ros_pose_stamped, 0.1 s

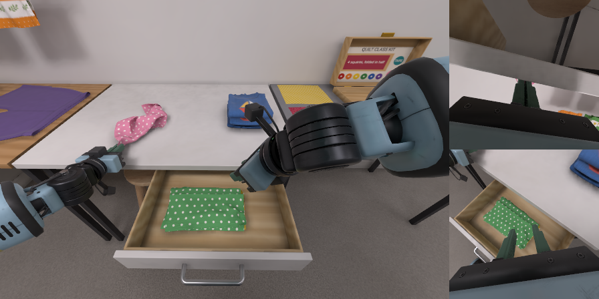R 494 -39 901, 47 38 -80, 74 -66 13, 33. L 684 370 802, 97 -1 -24, 0 100 -2, 2. Base. Head 0 42. Camera 232 0 1200, 74 0 -67, 0 -100 0
right_pose: {position: {x: 0.4941, y: -0.0387, z: 0.9009}, orientation: {x: -0.857, y: -0.407, z: -0.309, w: 0.074}}
right_gripper: {position: 0.0333}
left_pose: {position: {x: 0.6842, y: 0.3703, z: 0.8022}, orientation: {x: -0.005, y: 0.789, z: -0.007, w: 0.615}}
left_gripper: {position: 0.0025}
base: {forward: 0.0000, left: 0.0000, turn_left: 0.000}
head: {pan: 0.000, tilt: 0.733}

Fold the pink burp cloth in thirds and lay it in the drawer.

right_pose: {position: {x: 0.4939, y: -0.0386, z: 0.9010}, orientation: {x: -0.857, y: -0.406, z: -0.309, w: 0.073}}
left_pose: {position: {x: 0.6834, y: 0.3703, z: 0.8209}, orientation: {x: -0.028, y: 0.807, z: -0.022, w: 0.590}}
left_gripper: {position: 0.0000}
base: {forward: 0.0002, left: -0.0001, turn_left: 0.000}
